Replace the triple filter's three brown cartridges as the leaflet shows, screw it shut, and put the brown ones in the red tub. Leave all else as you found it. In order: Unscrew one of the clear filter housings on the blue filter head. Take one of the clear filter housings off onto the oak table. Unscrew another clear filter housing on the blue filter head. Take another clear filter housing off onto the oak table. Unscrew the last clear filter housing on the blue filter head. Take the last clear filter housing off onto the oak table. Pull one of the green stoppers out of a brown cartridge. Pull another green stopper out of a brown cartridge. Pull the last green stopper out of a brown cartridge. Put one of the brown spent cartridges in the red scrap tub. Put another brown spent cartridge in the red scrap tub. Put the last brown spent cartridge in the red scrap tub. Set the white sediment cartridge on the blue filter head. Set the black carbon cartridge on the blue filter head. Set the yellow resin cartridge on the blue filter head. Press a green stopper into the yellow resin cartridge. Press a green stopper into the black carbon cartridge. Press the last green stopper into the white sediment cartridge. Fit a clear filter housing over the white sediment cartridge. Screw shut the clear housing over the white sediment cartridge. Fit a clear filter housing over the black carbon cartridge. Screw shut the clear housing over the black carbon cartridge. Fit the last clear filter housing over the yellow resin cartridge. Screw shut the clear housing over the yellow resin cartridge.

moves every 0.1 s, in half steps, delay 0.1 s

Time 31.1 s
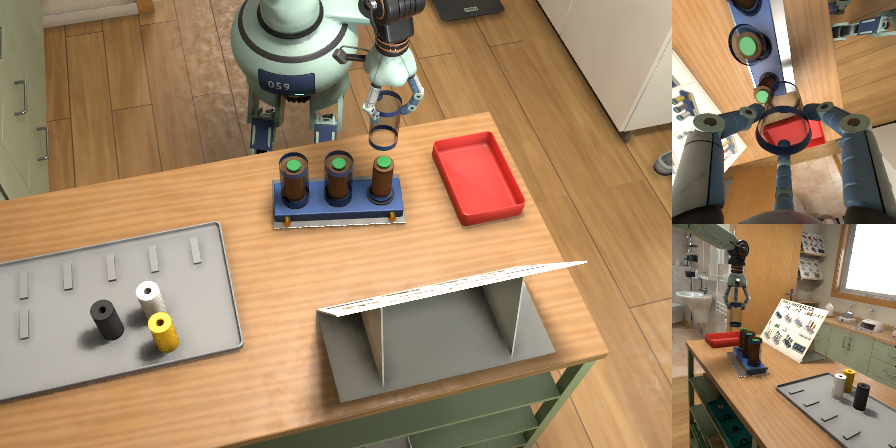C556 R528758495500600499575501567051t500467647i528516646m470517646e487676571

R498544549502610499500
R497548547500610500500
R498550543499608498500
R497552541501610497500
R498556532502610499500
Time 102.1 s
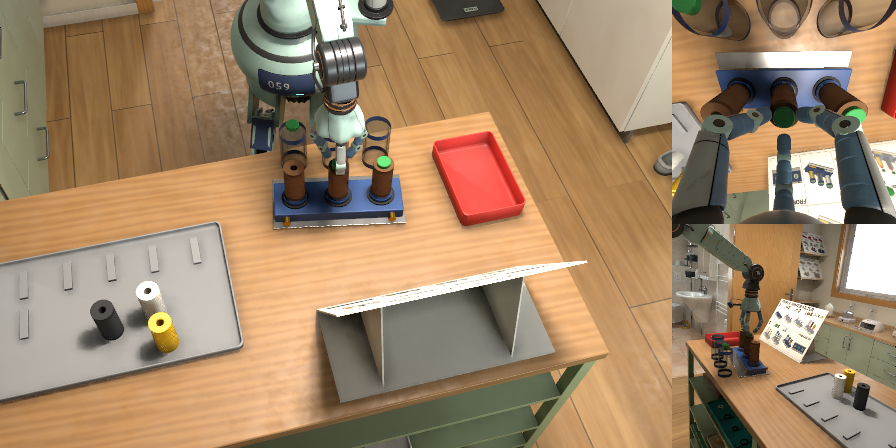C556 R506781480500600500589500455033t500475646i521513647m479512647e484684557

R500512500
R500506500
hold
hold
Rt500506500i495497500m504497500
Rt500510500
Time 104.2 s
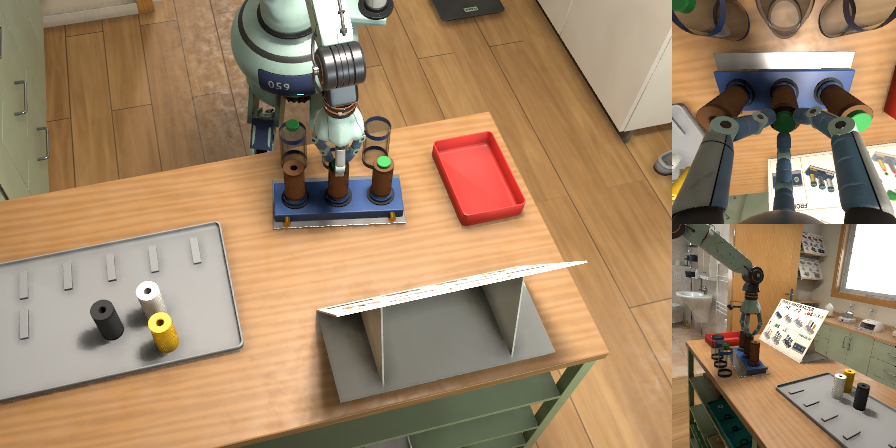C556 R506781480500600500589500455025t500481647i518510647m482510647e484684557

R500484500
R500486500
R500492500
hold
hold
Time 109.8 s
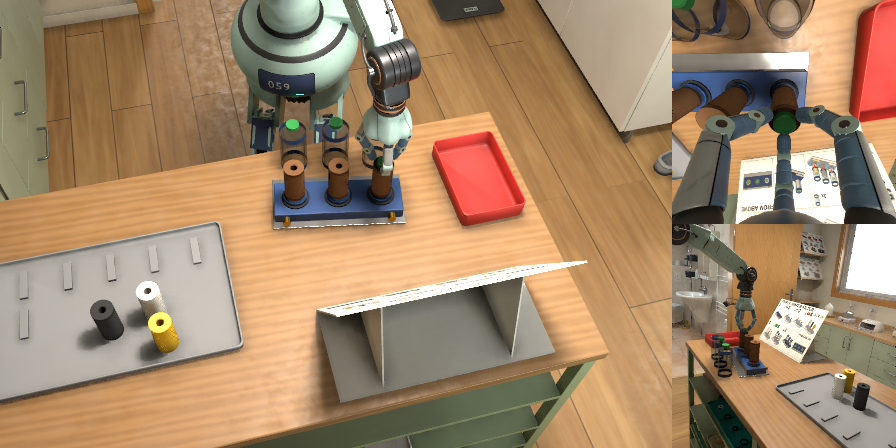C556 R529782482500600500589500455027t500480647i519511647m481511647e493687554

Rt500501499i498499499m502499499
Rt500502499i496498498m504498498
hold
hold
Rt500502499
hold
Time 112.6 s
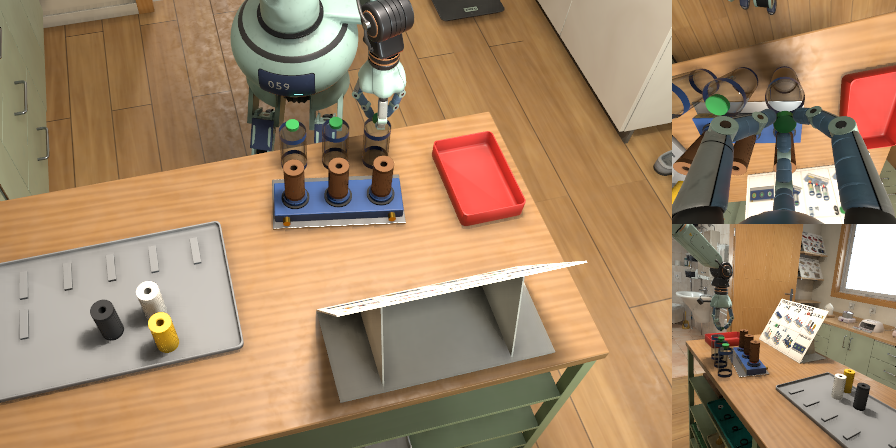C556 R527782512500600499589499455025t500481646i518510647m482510647e486675575

R499522504
R500512500
hold
hold
hold
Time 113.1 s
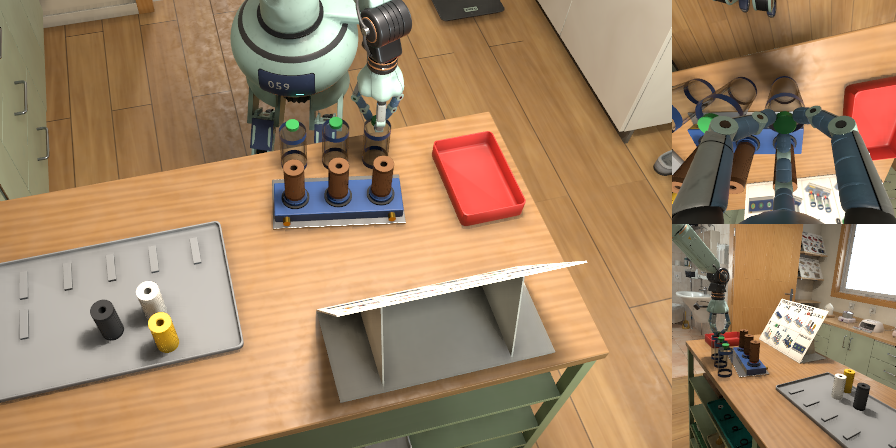C556 R527786513500600500589499455025t500481646i519510647m482510647e487675574

Rt500501500i498500500m501499500
Rt500501500i499500500m501500500
Rt500498500i502501500m498501500
Rt500496500i504502500m496502500
Rt500488500i510506500m490506500
Rt500486500i511507500m489507500
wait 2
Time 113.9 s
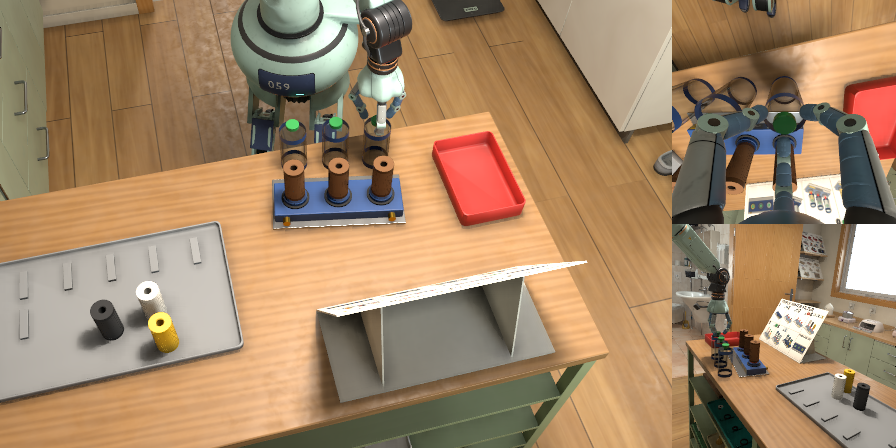C556 R527787513500600500589499455050t500467647i529516647m471516647e487675573

hold
hold
R500498500
hold
R499480498
R500448494
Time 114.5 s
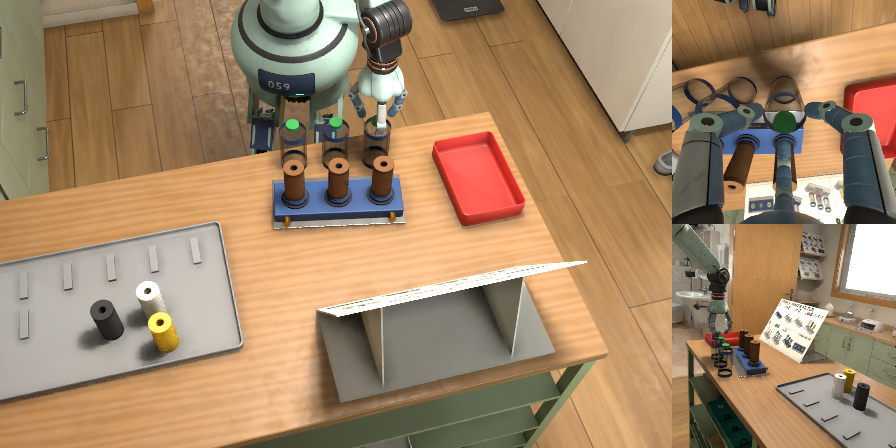C556 R527785513500600499589499455054t500465646i531517647m469518647e487675574

R502432474
R505436439
R508462406
R509496383
R509522389
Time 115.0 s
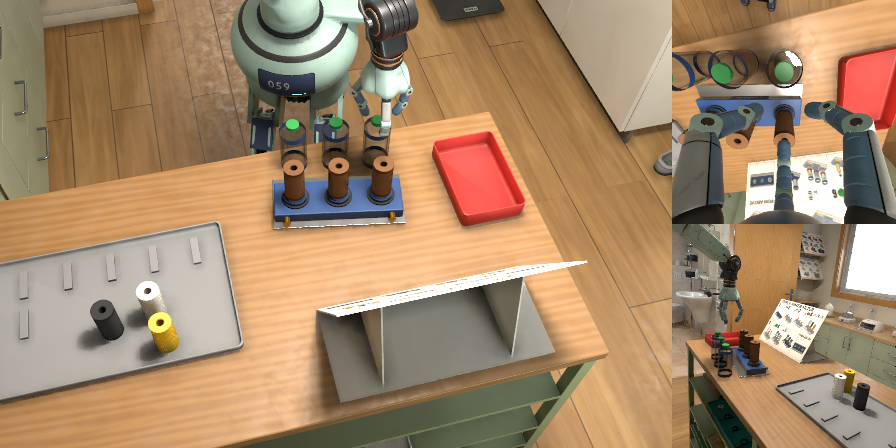C556 R528772494500600500589500455055t500465646i531517647m469518647e489679566

R506536413
R504530450
R502516480
hold
hold
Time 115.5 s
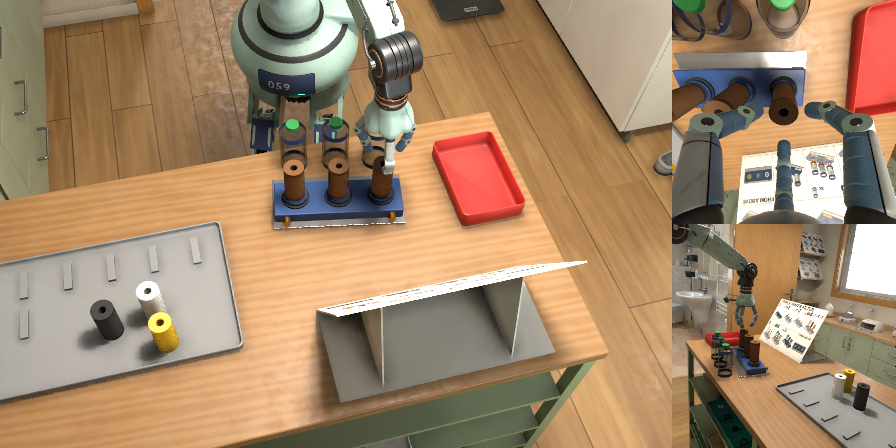C556 R529778482500600500589500455055t500465646i531517647m469518647e493686555

hold
R498514501
R498528501
R498542501
R498546501
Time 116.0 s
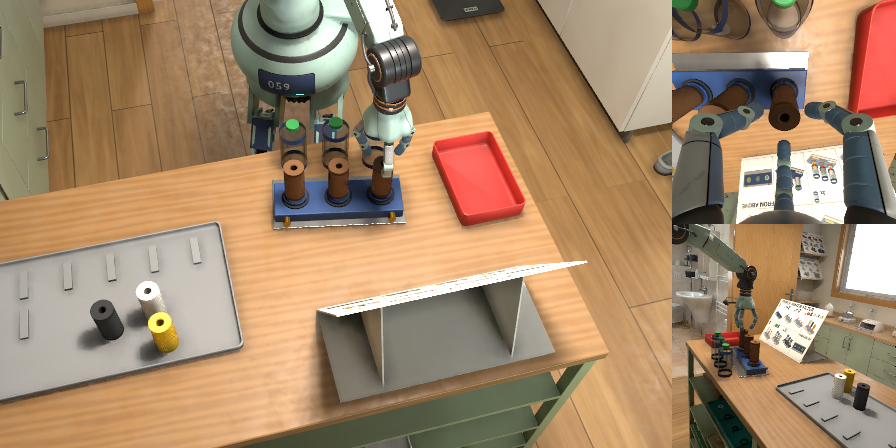C556 R529783482500600500589499455055t500465646i531517647m469518647e493687554

R500540500
R500528500
R500514500
hold
R500500500
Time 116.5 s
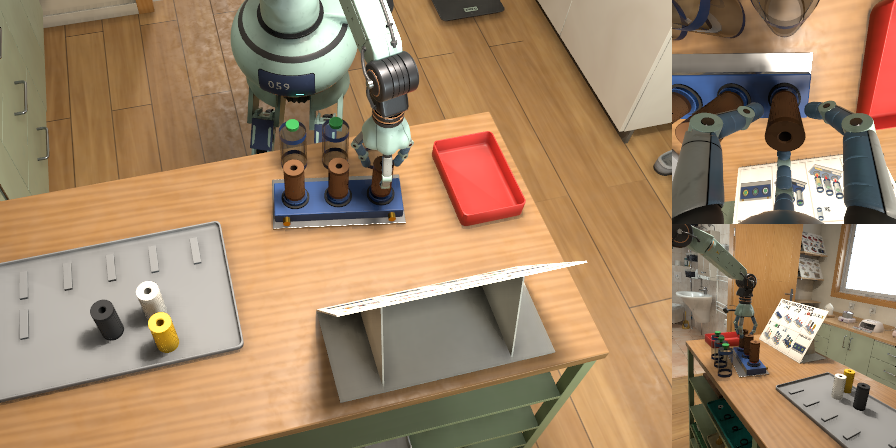C556 R529790482500600499589499455055t500465646i531517647m469518647e494689552

hold
Rt500506500i494497500m505497500
Rt500512500i489494500m510494500
Ri489494500m510494500
Rt500502500i498499499m502499500
Rt500506497i490494495m510495496
Rt500515493i479488488m521488489
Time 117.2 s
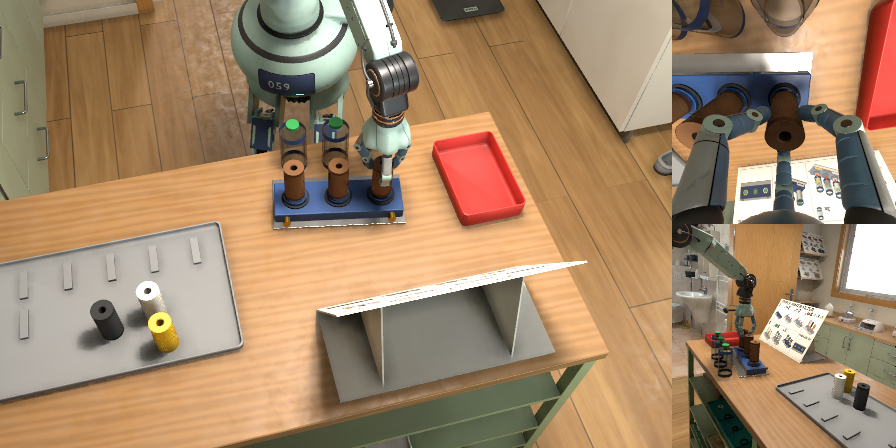C556 R529790482500600499589499455038t500474646i524513647m476514647e494689552

Rt500523489i470483482m530483482
Rt500522489
Ri471485483
Ri471486483
hold
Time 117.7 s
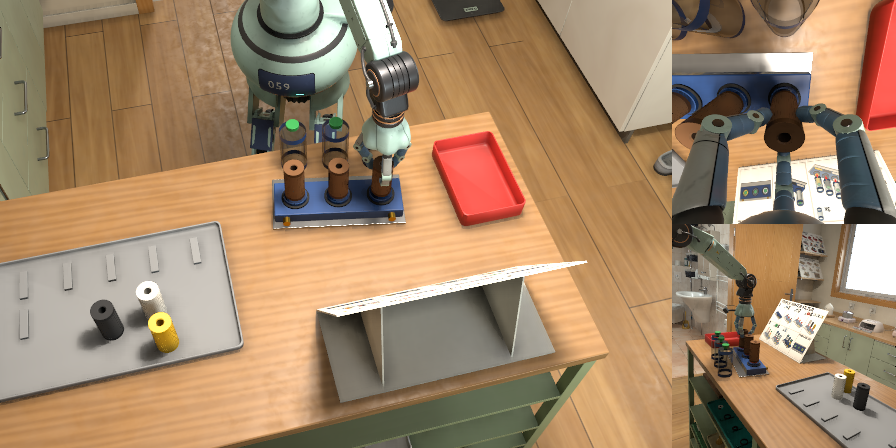C556 R529790482500600499589499455034t500477645i522511646m477513646e494689552

hold
R500496500
R500482500
R503464501500496500500
R517442501500484500500
R539424497500472500500
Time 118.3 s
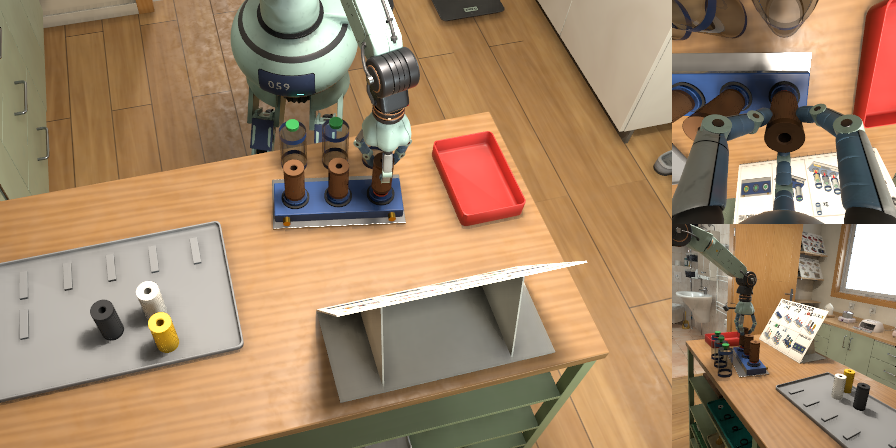C556 R529785482500600500591500458034t500477645i522511646m477513646e494687554

R576436495501462502500
R607462493501456502500t500520490i470487483m529483482
R624492492500454500500
R628514492500452500500
R624538492500452500500
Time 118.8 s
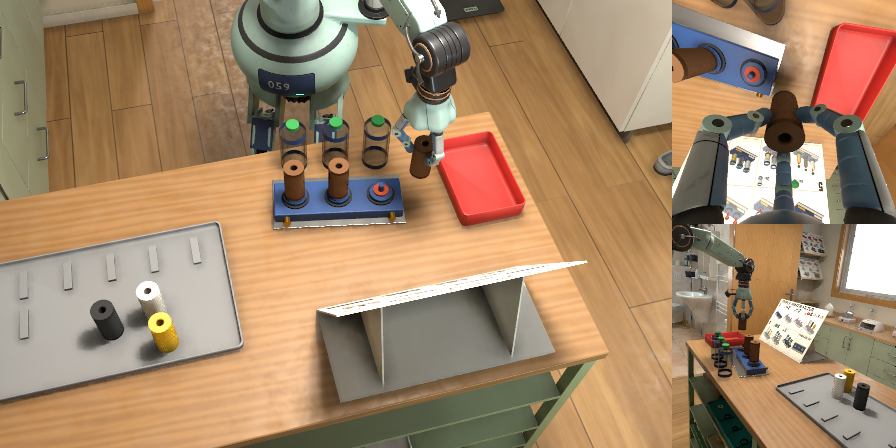C556 R554774480500600500600500495034t500477645i522512646m477513646e508696549

R614558493499454498500
R595580493499454498500
R572594494499456498500
R543590496499464498500
R518574498499476498500m530485482
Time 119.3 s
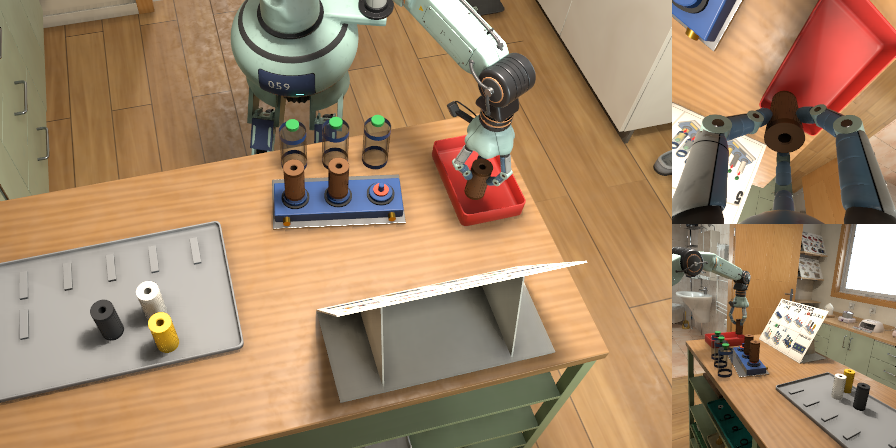C556 R580793478499600500593500537034t500477645i521512646m476512646e524716542

R506550498499488498500
R499528498
R497514499
hold
hold
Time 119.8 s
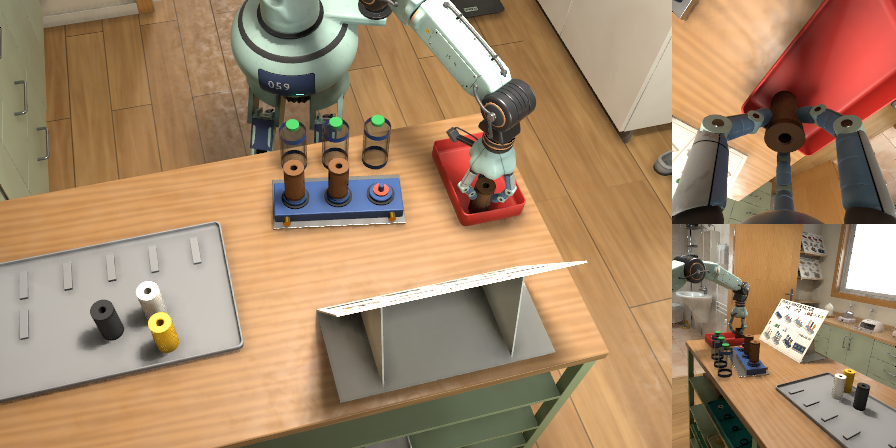C556 R581802478500600500590500544034t500477645i522512646m477513646e525719541

Rt500515493i477490488m524488487
Rt500505498i492496497m509495497
Rt500499500i501500500m499500500
Rt500497500i502501500m497501500
Rt500496500i504503500m496502500
Rt500491500i507505500m494504500
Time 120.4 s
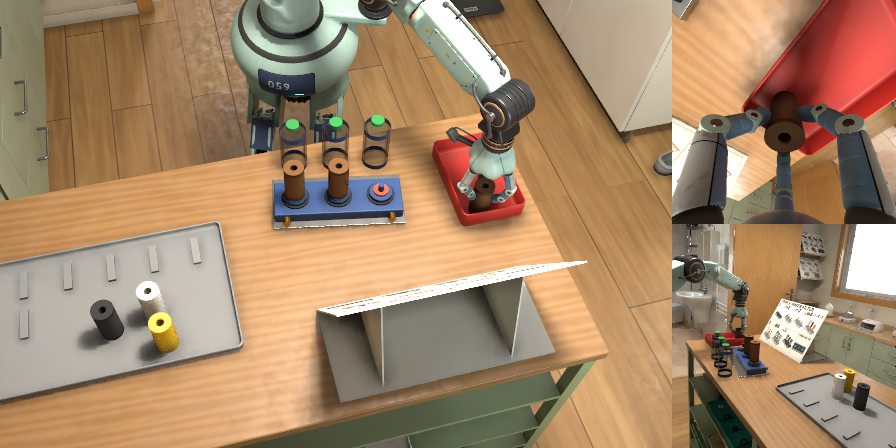C556 R581802478500600500590500544039t500474645i524513646m474514646e525719541

Rt500492501
Rm497502500
hold
R500498500
R500492500
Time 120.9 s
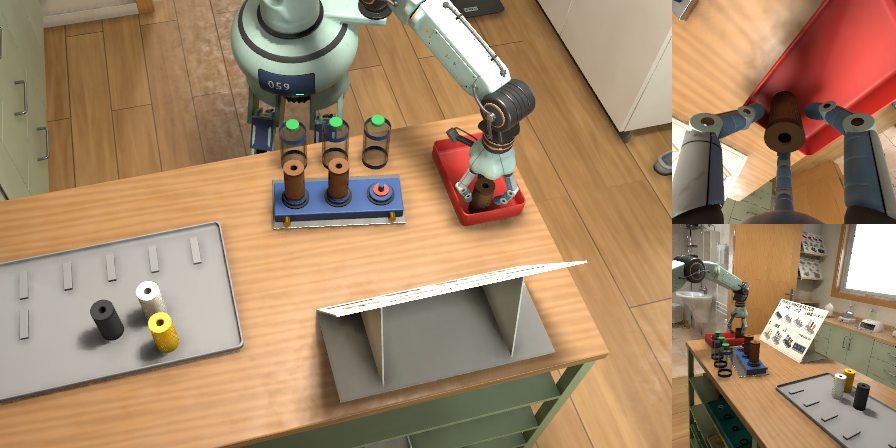C556 R581803478500600500590500544054t500466646i531517646m470517646e525719541

R500468500
R498440501500502500500
R484412501500514500500
R460400501500528500500
R429414501500536500500
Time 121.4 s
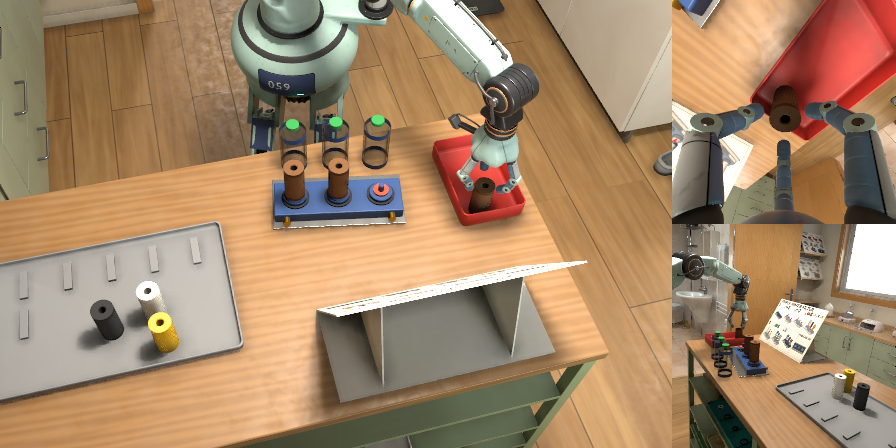C556 R579788478501600500593500537054t500466646i531518646m470517646e521711544

R405434501500538500500
R391456501500538500500
R383470504501538502500
R379482503503538501500
R380492501502536499500
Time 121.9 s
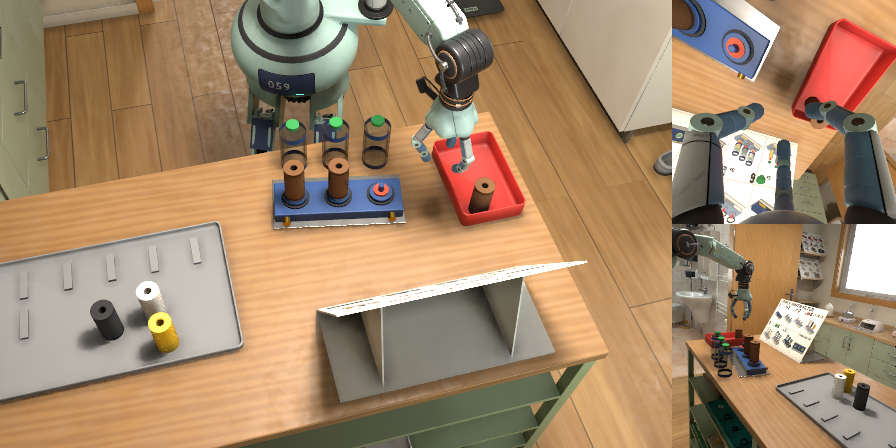C556 R551774479501600499600500502054t500466646i531518646m470517646e502692551

R380500501501538502500
R376504502501538502500
R380510503501536502500
R384516501501536502500
R410520501501528502500
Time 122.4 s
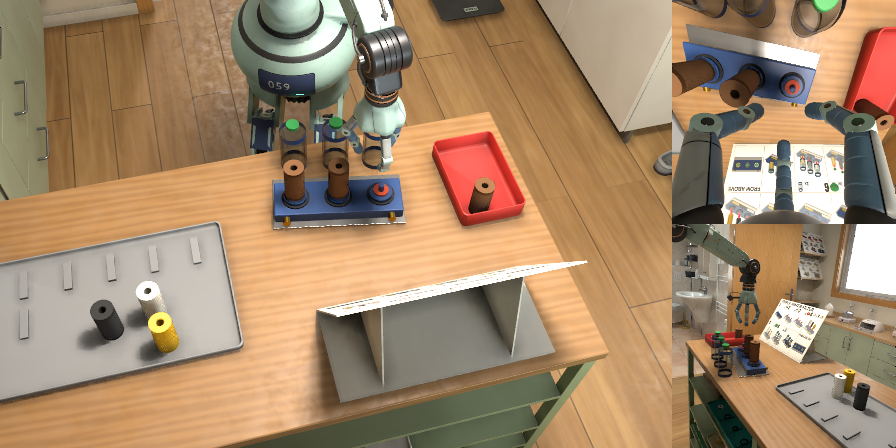C556 R518775480501600499595499468054t500466646i531518646m470517646e487684557

R437520500500520500500
R466512499500512500500
hold
R500500500
hold
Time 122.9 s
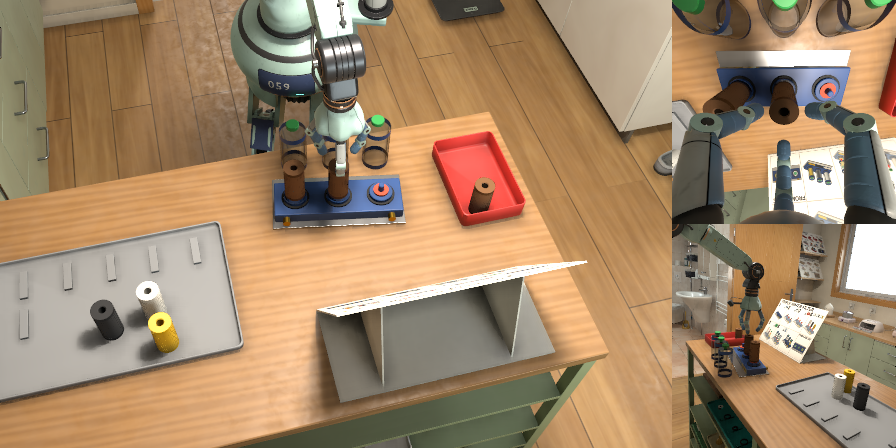C556 R506778480501600499589499455054t500466646i531518646m470517646e484683558

R500502500
R501514502
R499528503501500502500
R501542502
R501546502
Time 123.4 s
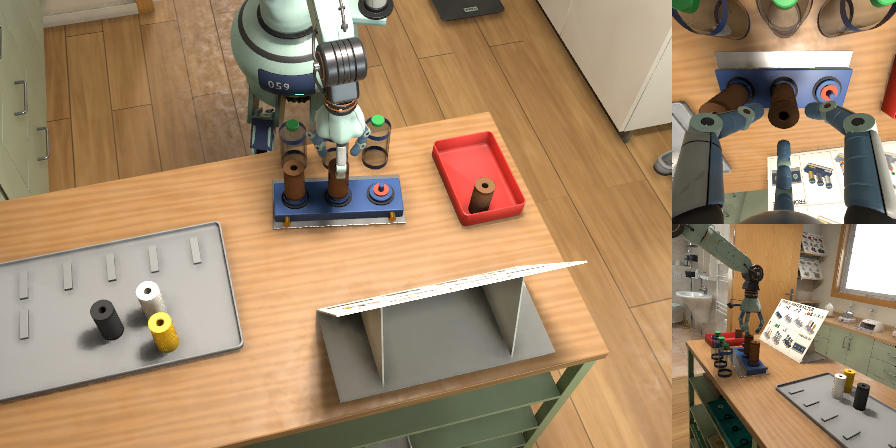C556 R506782480500600500590500456054t500466646i531518646m470517646e485684556

R500540500
R500526500
R500514500
hold
hold
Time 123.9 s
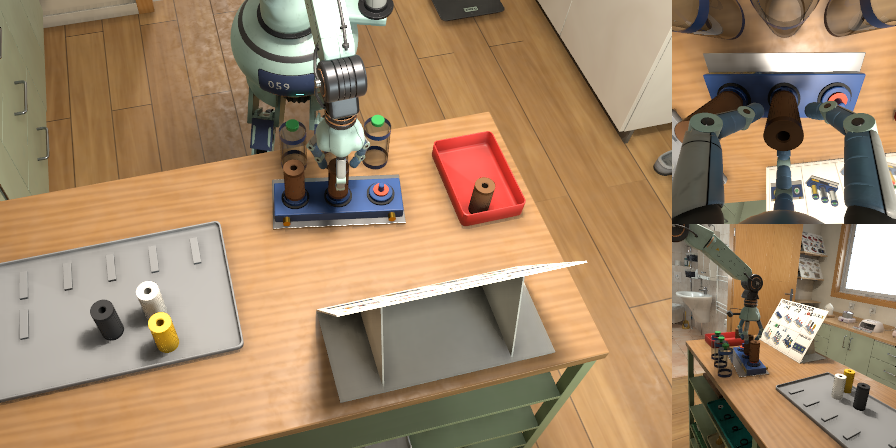C556 R507790480500600500590500455054t500466646i531518646m470517646e485686554

hold
Rt500511500i491495500m510495500
hold
Rt500511500i490495500m510494500
Rt500499500i498499500m501500500
Rt500507497i491495496m510493495
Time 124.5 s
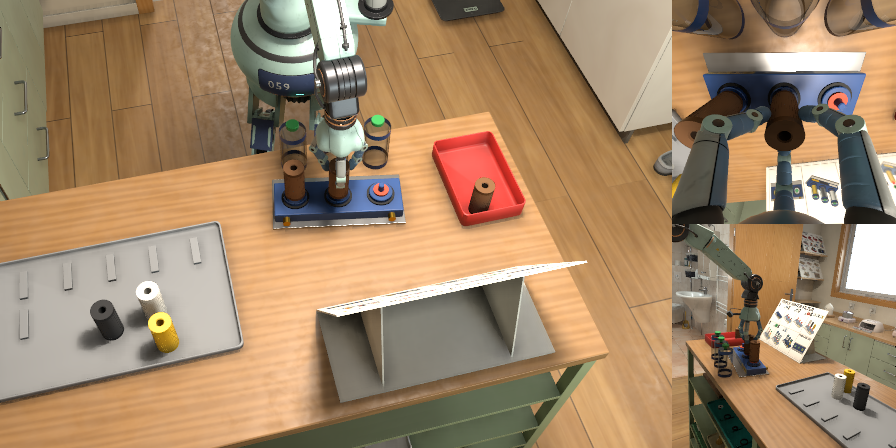C556 R506790480500600500590500455038t500474647i524514647m476514647e485686554

Rt500514494i484490492m519489490
Rt500517492i480489489m522487488
Rt500516493i481490491
Rm519488490
Ri481490491m519487490
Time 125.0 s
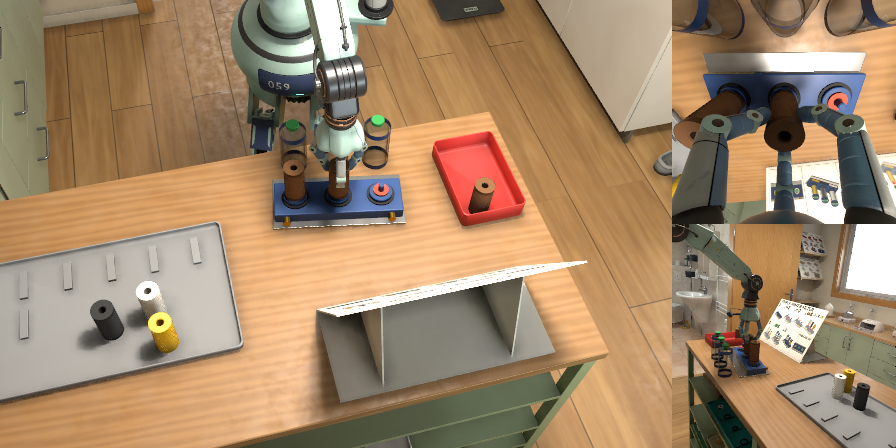C556 R506790480500600500590500455035t500475646i523512645m478513646e485686554

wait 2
R500490500
R500476500
R510456503500498500500
R530436507500494500500
R559434512500490500500t500518492i478489489m522485488
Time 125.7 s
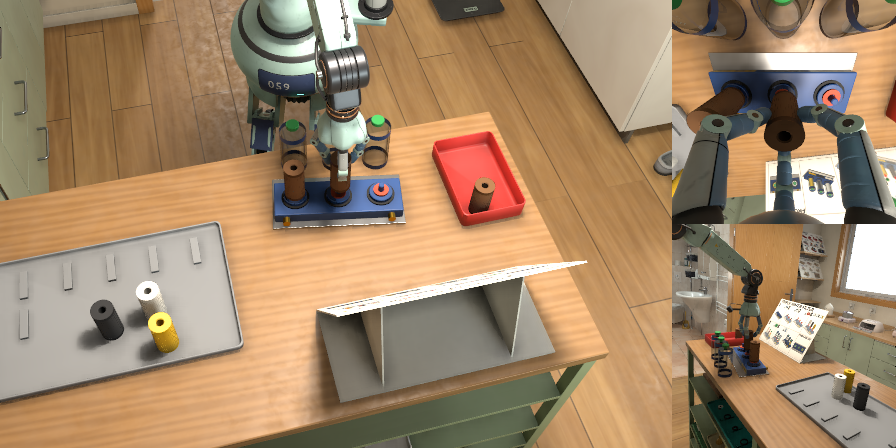C556 R509781481500600500590500457035t500475646i523512645m478513646e486684557

R595448518500488500500t500520490i475487486m524483485
R617468521500486500500t500522489i473486484m527482483
R626484523502486499500
R625498525502486499500
R624506523499486498500
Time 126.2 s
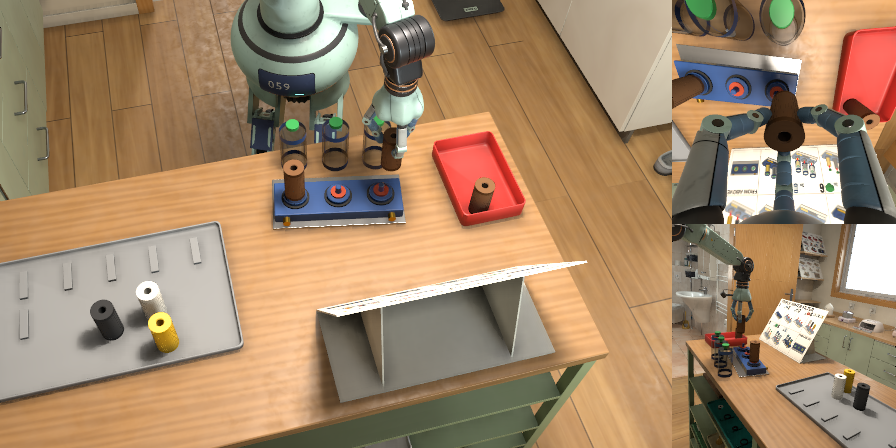C556 R540773486499600500595501469034t500476645i522513645m478513646e497686558

R624516523499486498500
R624526523499486498500
R622536524499486498500
R615546522501486497500
R606562521501486497500
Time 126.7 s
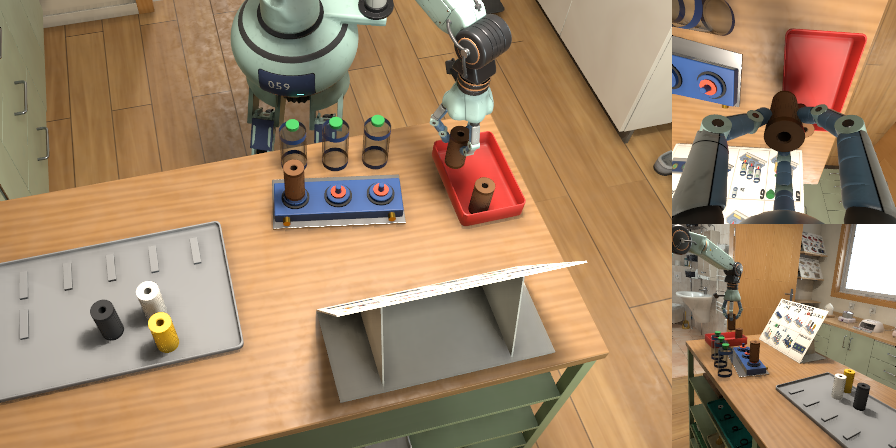C556 R573781493499600500598501482034t500476645i522513645m478513646e515697554

R594580516499486498500
R570582512499488498500
R536574507499490498500
R511558502499494498500
R502538499
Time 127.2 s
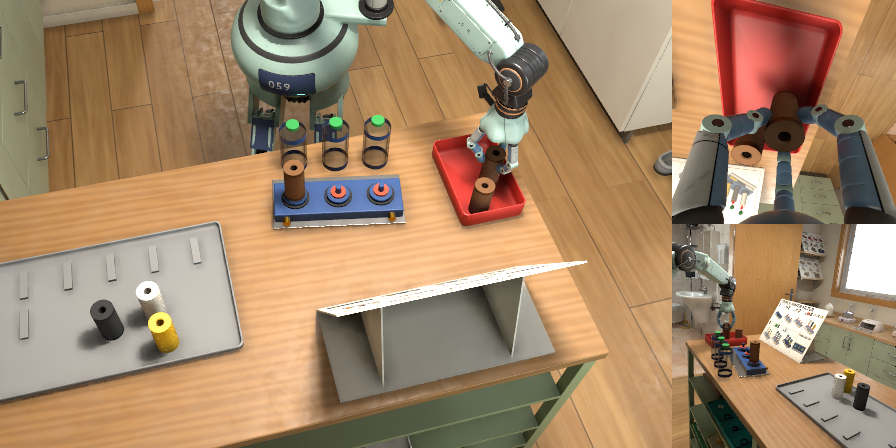C556 R588800496500600500600500492034t500476645i522513645m478513646e527709550

R499518498
R500508500
hold
hold
R500500500
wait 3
Rt500513494i484491492m517488491
R500502500t500502499i497498499m503498499
Rt500498500i501501500m499501500
Rt500497500i503502500m497502500
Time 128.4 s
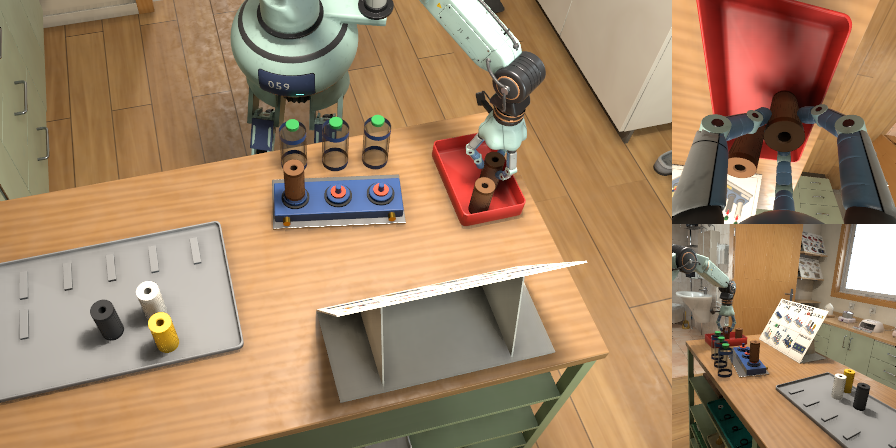C556 R588802495500600500600500492036t500475645i523513645m477513646e527710550

Rt500493500i506504500m494503500
Rt500491501i507504501m493504500
Rt500493501i505503501
Rm497501501
hold
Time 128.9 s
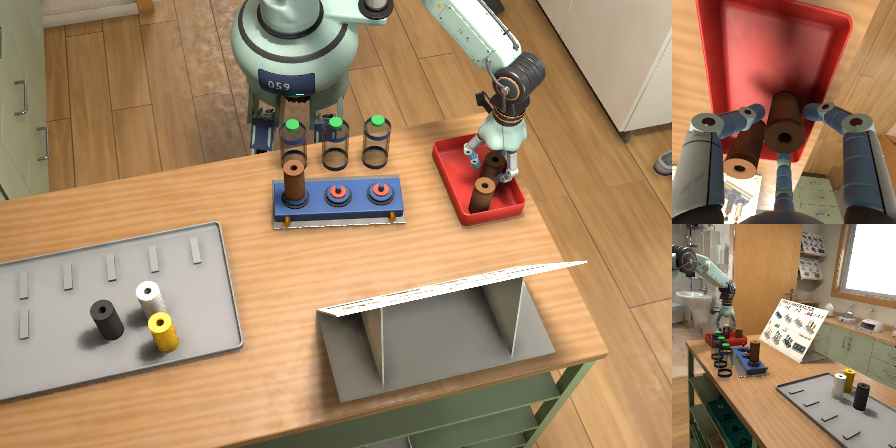C556 R588803495500600500600500492053t500466646i530517646m470518646e527710550

hold
R500486500
R500458500
R491430499500502500500
R471410495500506500500
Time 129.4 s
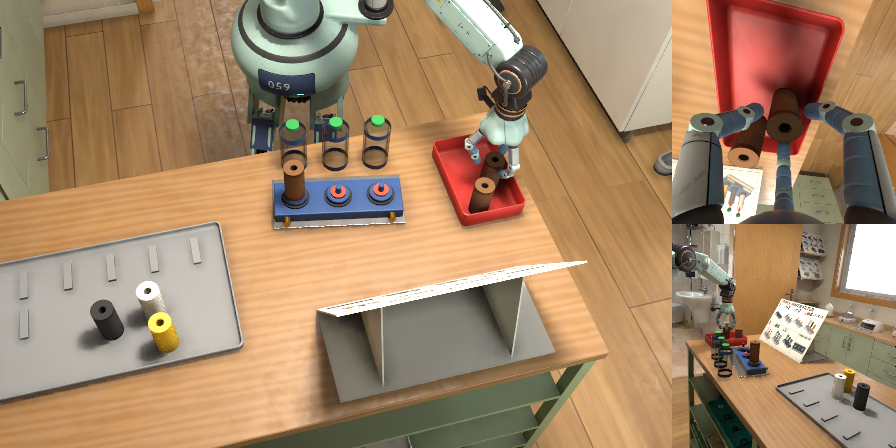C556 R588794495500600500600500491054t500465646i530517646m469517647e525707551

R444410492500510500500
R415424487500512500500
R392446482501512502500
R381462479501512502500
R381474479501512502500
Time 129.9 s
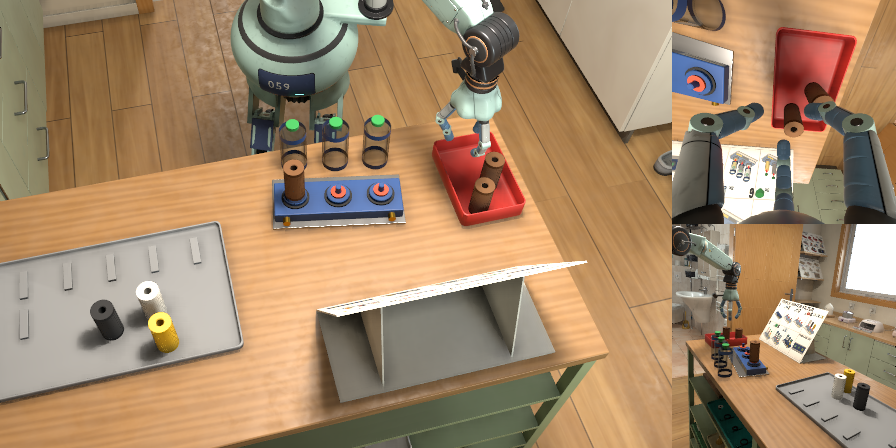C556 R564776492500600499598499481054t500465646i530517646m469517647e509692556

R378482478501512502500
R377488479501512502500
R377492479501512502500
R377496479501512502500
R377500479501512502500
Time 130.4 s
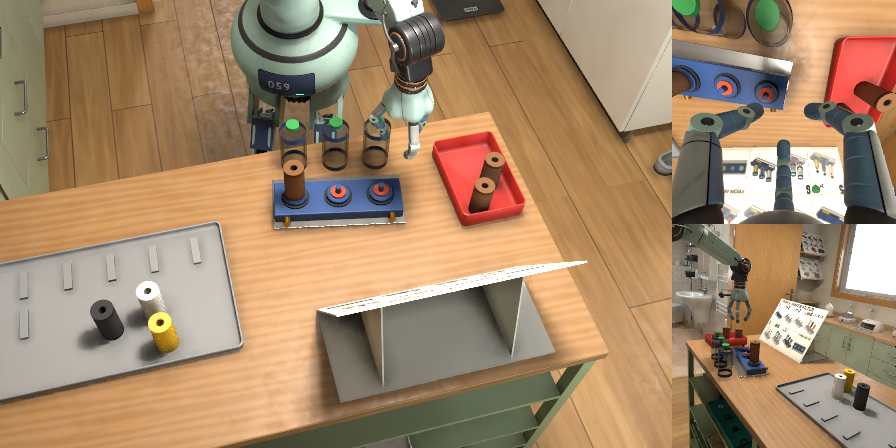C556 R531773486500600500595500470054t500465646i530517646m469517647e492683559

R378502478501510502500
R377506479501512502500
R379510480500512500500
R379512480500512500500
R390514482499510503500
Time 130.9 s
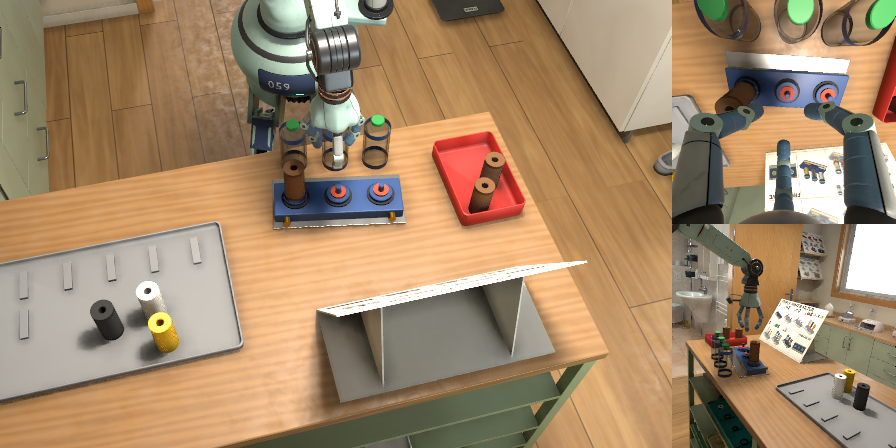C556 R498775481501600500591499460054t500465646i530517646m469517647e481681560

R413516485499508503500
R442516490501506502500
R475508494
R495502498
hold
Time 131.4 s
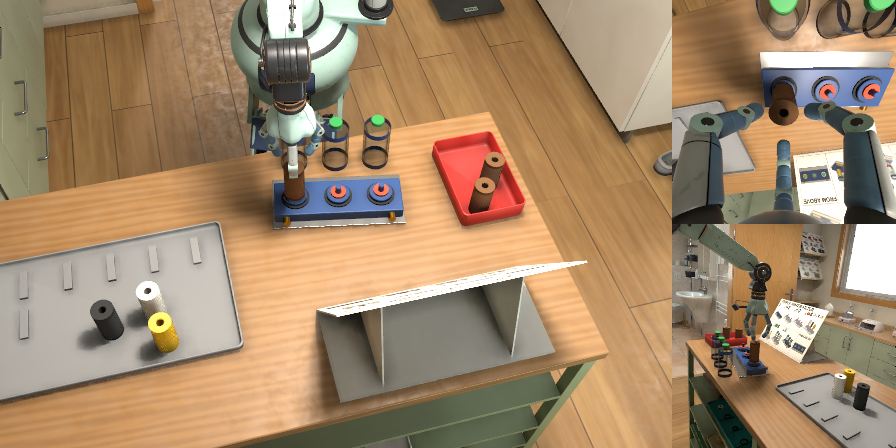C556 R484778478500600500590500456054t500465646i530517646m469517647e477682558

hold
R498514501
R499528503
R499540503
R500546500
